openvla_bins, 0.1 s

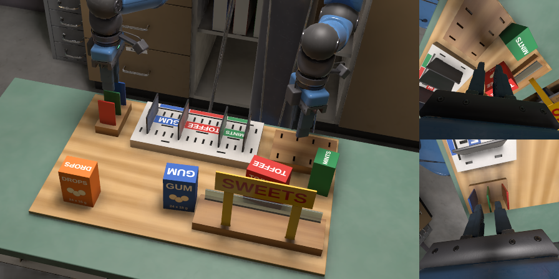R -241 -142 1471, -5 72 70, -22 67 -71, 24. L 204 -26 1362, -9 77 63, 32 62 -71, 20. Base. Camera 1078, 5 -72 -70

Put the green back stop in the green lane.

128 128 128 128 128 128 65 138 132 122 126 148 143 55 128 128 128
